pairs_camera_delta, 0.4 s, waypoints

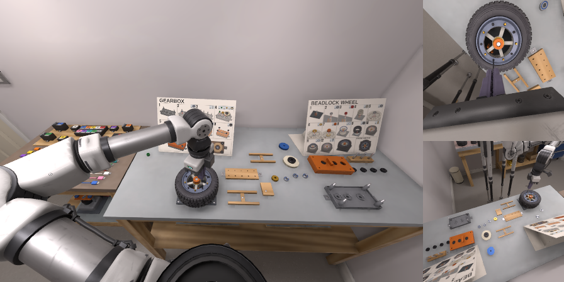R -36 122 543, 1 75 67, 45 -60 66, 2. Base. Head 0 42. Camera 627, 0 -74 -67

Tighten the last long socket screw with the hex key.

position x=+0 y=+1 z=+2 rotation rx=+0.0 ry=+19.2 rz=+17.2 grip=-2 | base forward=+0 left=+0 turn_left=+0.0
